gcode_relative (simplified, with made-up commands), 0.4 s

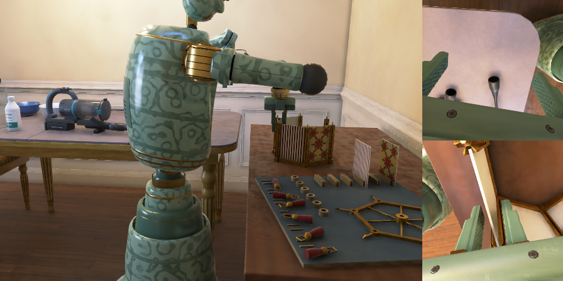R 411 -55 120, 0 -1 -100, 94 -34 0, 24. L 341 392 241, 1 0 -100, -50 -87 0, 110. Base. Camera -174 -1359 435, 23 94 -25, 97 -24 1

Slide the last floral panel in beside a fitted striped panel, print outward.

T1 G91 G1 X0.4 Y0.3 Z14.0 A0.2 B0.2 C0.0 S24.5
